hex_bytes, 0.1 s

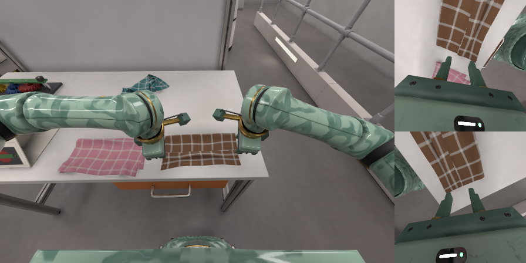R 137 391 257, 3 97 24, 13 -24 96, 40. L -114 394 243, -2 97 24, 16 24 -96, 40. Base. Head 0 52. Camera 1325, 0 79 62, 100 0 0

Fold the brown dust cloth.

81483281D81E7D98F2A3C8157D181D7E07E971AA1C800800800800800
